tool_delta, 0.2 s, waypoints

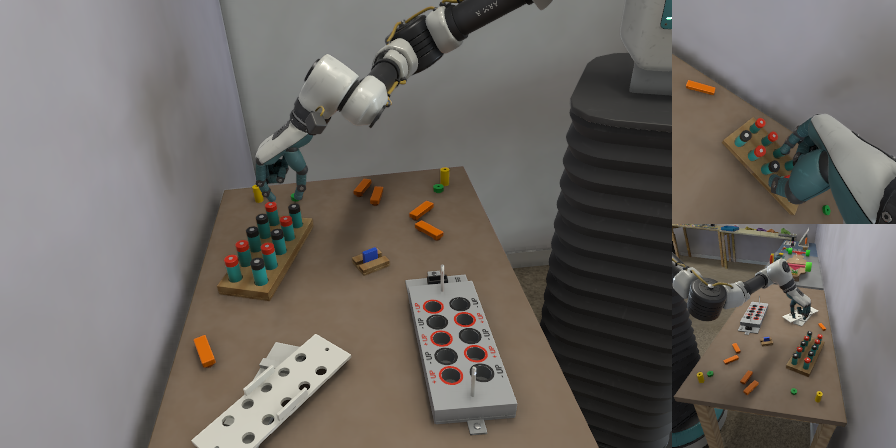R -144 487 854, 0 100 0, -100 0 4, 20, tips 15 23 124, 15 71 125, 6 43 74, -10 40 66, -21 39 60. Base. Camera 667, -6 55 83, 99 10 0

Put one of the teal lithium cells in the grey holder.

R504509495500500505499t500500500i500500500m500500499r500500500 B500500500
